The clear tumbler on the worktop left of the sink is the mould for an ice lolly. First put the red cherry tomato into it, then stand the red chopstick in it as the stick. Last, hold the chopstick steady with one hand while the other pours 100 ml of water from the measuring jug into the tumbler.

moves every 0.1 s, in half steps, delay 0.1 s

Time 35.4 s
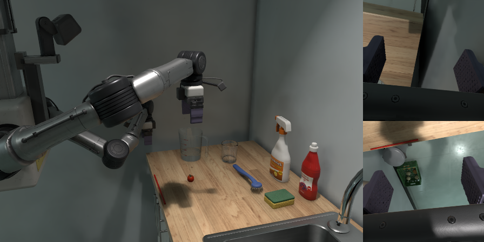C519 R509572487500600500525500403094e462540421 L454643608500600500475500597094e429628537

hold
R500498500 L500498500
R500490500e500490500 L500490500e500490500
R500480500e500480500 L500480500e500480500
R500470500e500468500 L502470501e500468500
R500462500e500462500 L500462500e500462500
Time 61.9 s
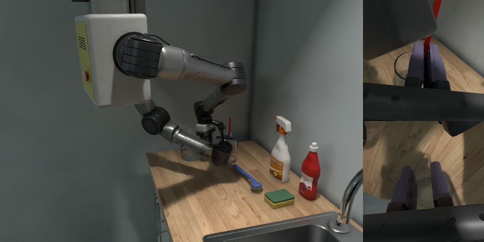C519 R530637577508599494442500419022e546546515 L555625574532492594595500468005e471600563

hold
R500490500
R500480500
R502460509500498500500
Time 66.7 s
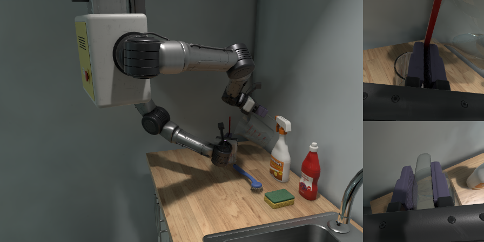C519 R597599581587549497496501400022e550530515 L555625574532492594595500468005e471600563

hold
hold
hold
hold
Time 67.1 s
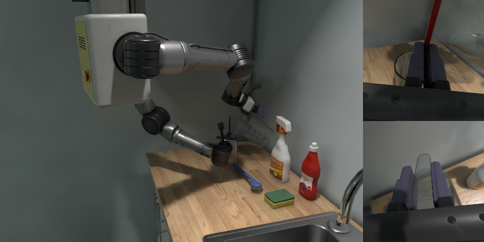C519 R597599581587549497496501400022e550530515 L555625574532492594595500468005e471600563

hold
hold
hold
hold
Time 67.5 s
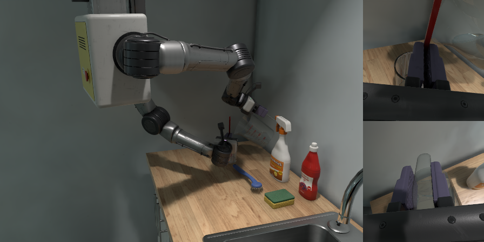C519 R597599581587549497496501400022e550530515 L555625574532492594595500468005e471600563

hold
hold
hold
hold
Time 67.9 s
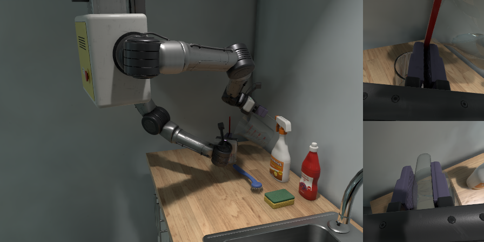C519 R597599581587549497496501400022e550530515 L555625574532492594595500468005e471600563

hold
hold
hold
hold
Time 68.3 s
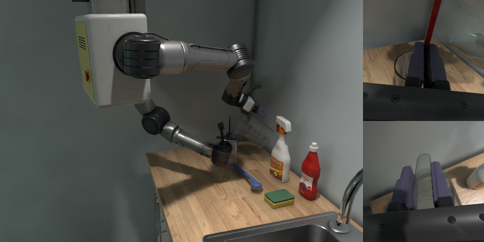C519 R597599581587549497496501400022e550530515 L555625574532492594595500468005e471600563

hold
hold
hold
hold
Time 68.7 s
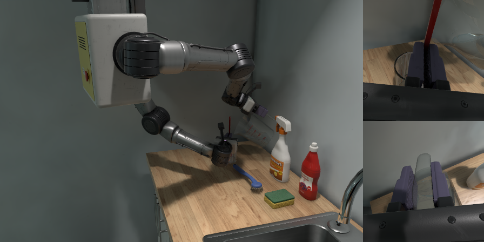C519 R597599581587549497496501400022e550530515 L555625574532492594595500468005e471600563

hold
hold
hold
hold
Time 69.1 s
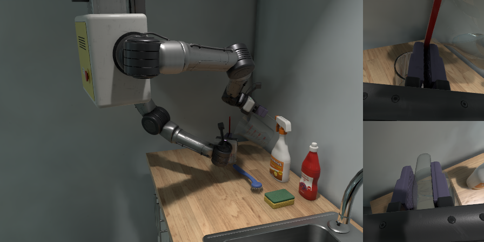C519 R597599581587549497496501400022e550530515 L555625574532492594595500468005e471600563

hold
hold
hold
R471498503498500491500
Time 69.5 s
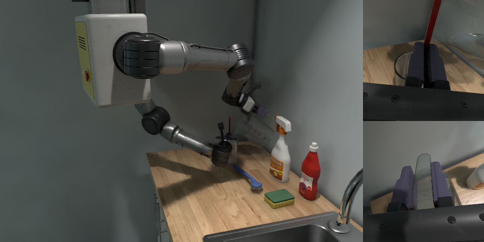C519 R597599581587549497496501400022e550530515 L555625574532492594595500468005e471600563

R446498503497500484500
R445496506499500483500
R468490502500502482500
R483486501499500483500
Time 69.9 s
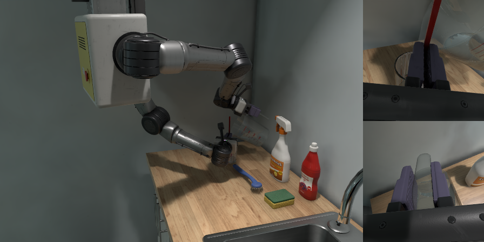C519 R588598581592538496496500400022e547530518 L555625574532492594595500468005e471600563

R482484500499500483500
R482482500500500484500
R480482501500500484500
R483486501500500487500
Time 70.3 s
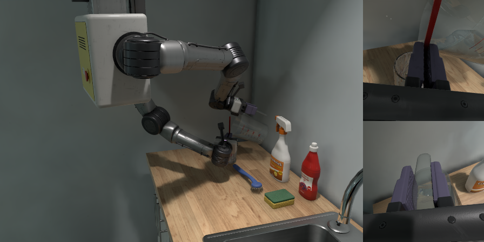C519 R585595581596527497496500400022e546530521 L555625574532492594595500468005e471600563

R490490500500500490500
R496496501
hold
hold
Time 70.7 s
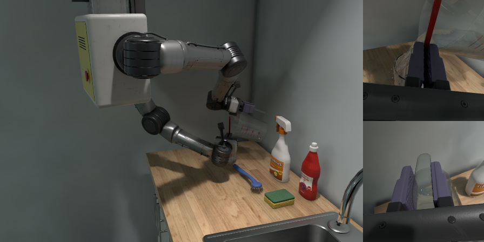C519 R583594581597523497496500400022e545530522 L555625574532492594595500468005e471600563

hold
hold
hold
hold
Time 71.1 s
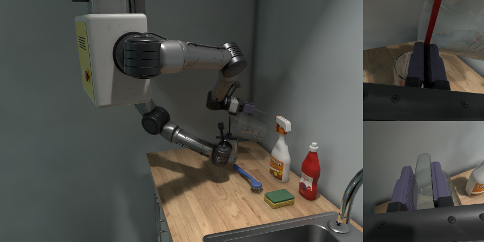C519 R583594582597523497496500400022e545530522 L555625574532492594595500468005e471600563

hold
hold
hold
hold
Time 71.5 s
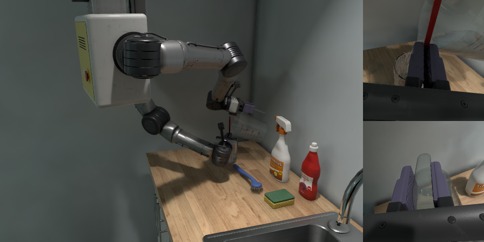C519 R583594582597523497496500400022e545530522 L555625574532492594595500468005e471600563

hold
hold
hold
hold
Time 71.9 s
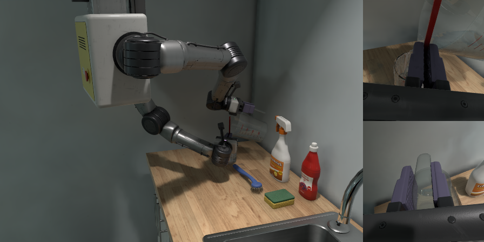C519 R583594581597523497496500400022e545530522 L555625574532492594595500468005e471600563

hold
hold
hold
hold
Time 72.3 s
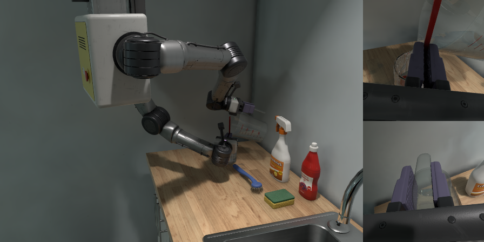C519 R583594581597523497496500400022e545530522 L555625574532492594595500468005e471600563

hold
hold
hold
hold
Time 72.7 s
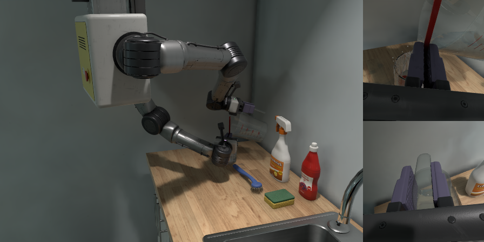C519 R583594582597523497496500400022e545530522 L555625574532492594595500468005e471600563

hold
hold
hold
hold
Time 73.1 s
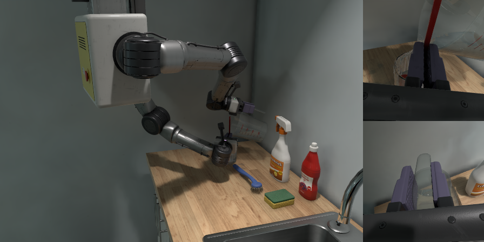C519 R583594582597523497496500400022e545530522 L555625574532492594595500468005e471600563

hold
hold
R502500499
R509506498501500507500
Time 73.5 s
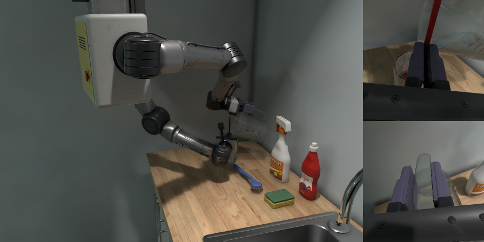C519 R583594581597523497496500400022e545530522 L555625574532492594595500468005e471600563

R517514499500500516500
R527520499500500523500
R530526499501500527500
R533518499501500530500
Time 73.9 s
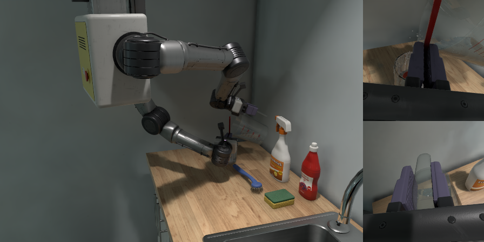C519 R588598581593538497496500400022e547530519 L555625574532492594595500468005e471600563

R531508500500500531500
R530502499501500530500
R524502498503500529500
R514502499501500517500
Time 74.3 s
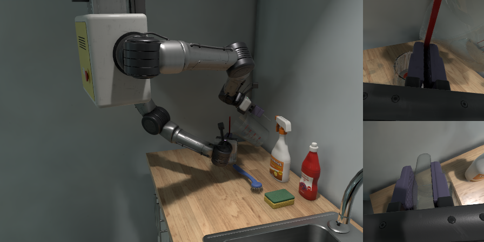C519 R594600581582557497496500400022e551529514 L555625574532492594595500468005e471600563

R506500501
hold
hold
R500498500501500502500
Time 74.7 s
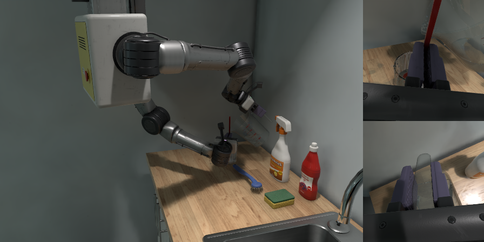C519 R595600581581559497496500400022e551529514 L555625574532492594595500468005e471600563

hold
hold
hold
hold
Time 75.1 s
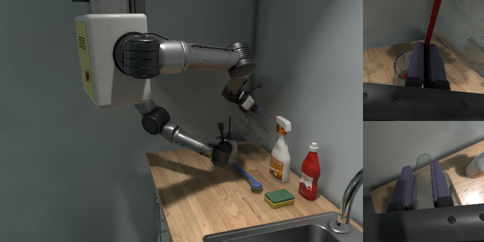C519 R595600581580559497496501400022e551529514 L555625574532492594595500468005e471600563

hold
hold
hold
hold
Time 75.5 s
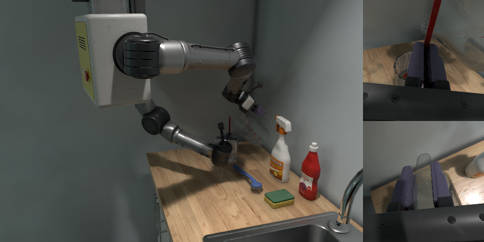C519 R595600581580559497496501400022e551529514 L555625574532492594595500468005e471600563

hold
hold
hold
hold
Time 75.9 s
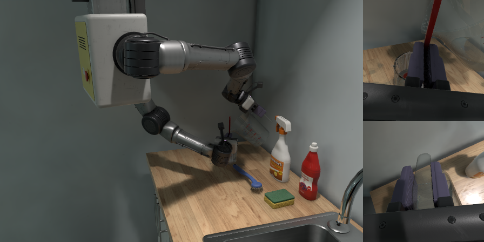C519 R595600581580559497496501400022e551529514 L555625574532492594595500468005e471600563

hold
hold
L500500500500500500500
hold
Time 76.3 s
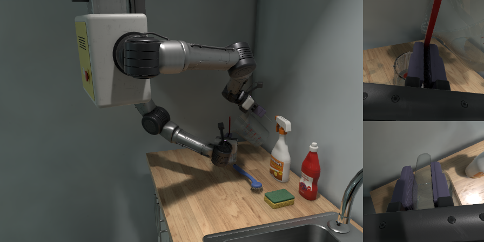C519 R595600581580559497496501400022e551529514 L555625574532492594595500468005e471600563

hold
hold
R526502497501500507500 L500500500500500500534
R551502492500502516500
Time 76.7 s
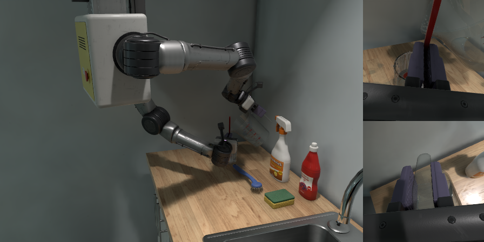C519 R596600581579561497496501400022e551529513 L555625574532492594595500468005e471600563

R558496486501508520500
R543490486502514522500
R512484490503522523500
R480476498503528523500
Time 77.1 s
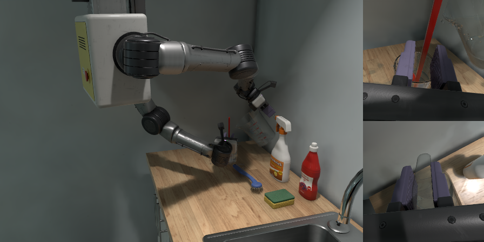C519 R605599579570571492489500401022e552530512 L555625574532492594595500468029e471600563

R445472511505528522500
R423472519505528522500
R407478522506526521500
R398484524508526519500
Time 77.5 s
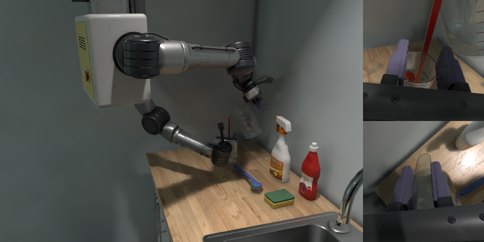C519 R591593581553583482467500406022e551527515 L555625574532492594595500468039e471600563

R394490522507524518500
R394494522507522518500 L499500498
R394500519508520516500 L494500489
R395508516509520514500 L488500476498502501500e493504498
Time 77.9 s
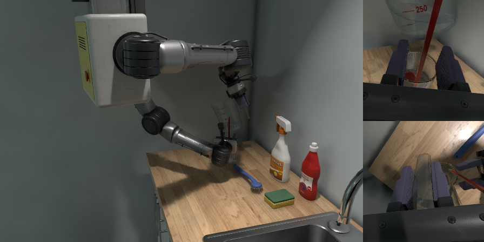C519 R569592586540589479452500412022e549526518 L555625573532492594595500468039e471601563

R395516510509520514500 L474496459498508501500e477512503
R395520508510520515500 L464492449500514500500e459522507
R396528502510518515500 L450490445500524500500
R399536497510518515500 L442492444500534500500
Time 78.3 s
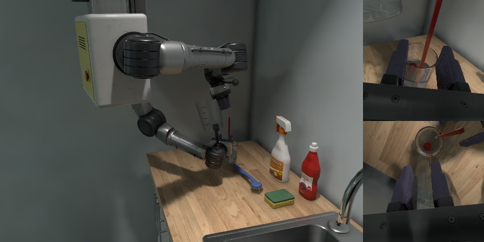C519 R547596587528594480440501420022e547530519 L548624563542493591591500458039e463605565

R406546492510518515500 L430494451500538500500
R411554485510518512500 L425494455502538499500
R423564475510518512500 L418496459502534499500
R432570470510518512500 L411498464500530500500
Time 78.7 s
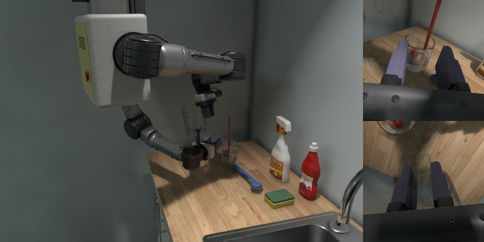C519 R529608584518597484430501428022e546538518 L532622554564493576577500436039e445610574

R444578463510518512500 L407500468500520500500e428508535
R452580459510516510500 L406500473502510499500
R468576457509512508500 L411500477
R476568461509510508500 L418500482
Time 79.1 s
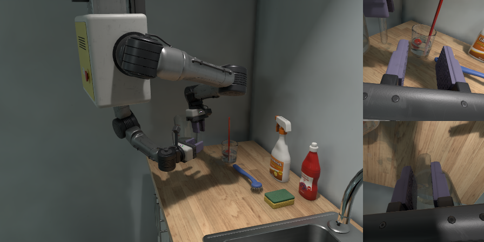C519 R519624576510599489422501437022e547550512 L513622547572493569570500428039e430612579

R486558470508508507500 L431500484e441502491
R492546478505506503500 L446500487e443502484
R497532490 L468500492e463500486
R499524498 L489500499
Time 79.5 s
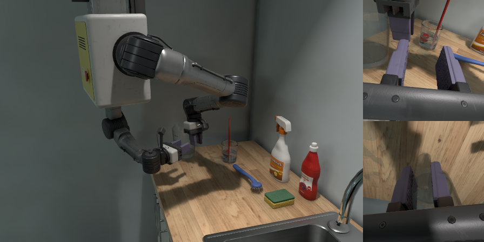C519 R516635571507599492419500441022e546557507 L501623545571493570570500428039e420612577

R503514503
R501510502501500502500
L500500500
hold
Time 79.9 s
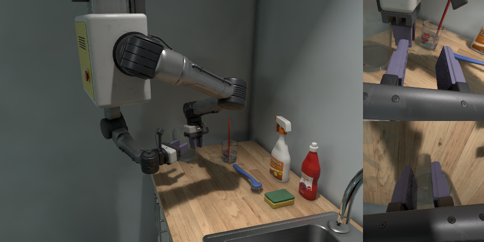C519 R516637571506599492419500441022e546558507 L501622545571493570570500429039e420612577

hold
R500500500501500502530
hold
hold
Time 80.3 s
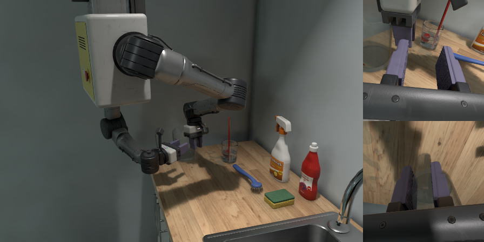C519 R516637571506600492419500441023e546558507 L501622545571493570570500429039e420612577

hold
hold
hold
hold
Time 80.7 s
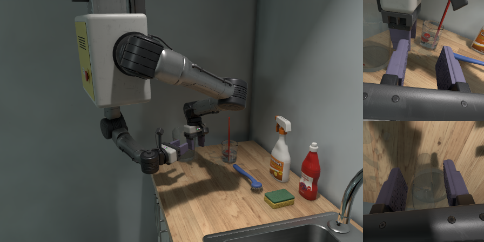C519 R516637571506600492419500441052e546558507 L501622545571493570570500429039e420612577

hold
R500494500
R498480501
R498458504
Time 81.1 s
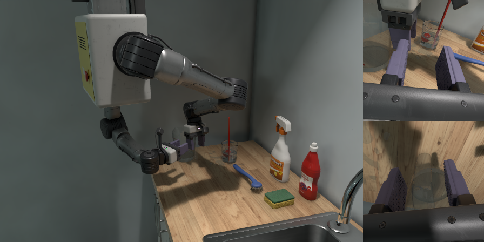C519 R516636571506600492419500441052e546557507 L501622545571493570570500429039e420612577

R497436505
R497426505500496500500
R494428502500492500500
R498448488500484500500
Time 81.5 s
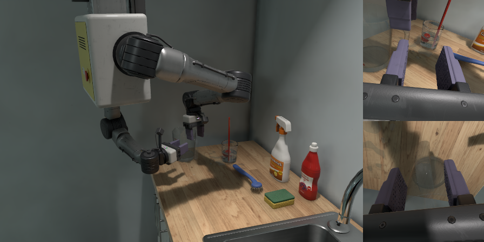C519 R515622572506600493421500439052e550550507 L501622545571493570570500429039e420612577

R510474471500472500500
R528496449498466501533
R545508432498464501500
R559514424500466500500
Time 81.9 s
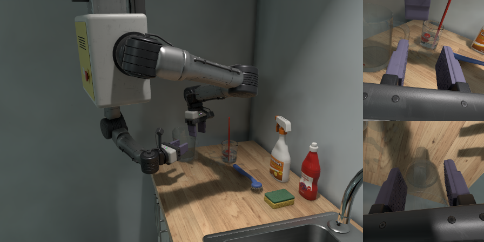C519 R520619563507600494437500423052e556545499 L501622545571493570570500429039e420612577

R565518419500468500500
R568520419500472500500
R571520419500474500500
R572520421500474500500
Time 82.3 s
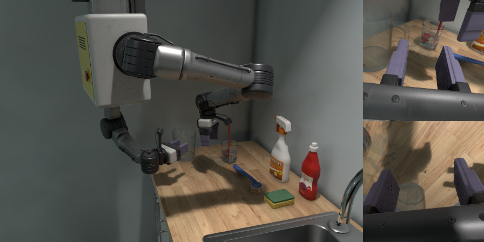C519 R534623546509600496455501411084e563542481 L501622545571493570570500429039e420612577

R571520422498476501500
R571522422498476501500
R572522424500476500500
R572522424500478500500
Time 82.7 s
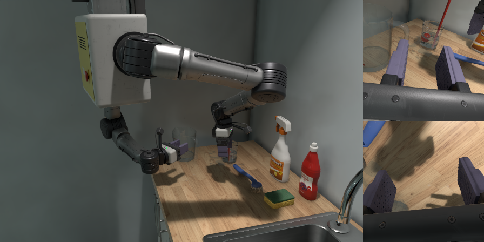C519 R549627530509600498471500404085e566539464 L501622545571493570570500429039e420612577

R572522424500478500500e503484431
R573522425500476500500e501480435
R575522424500474500500
R573524425500474500500
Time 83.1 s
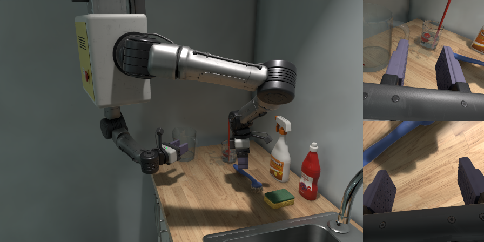C519 R565632514509600499488500401085e566536450 L501622545571493570570500429039e420612577

R570524425501474502500e488508435
R570524428500472500500e485512437
R567522430500470500500
R557520443500468500500
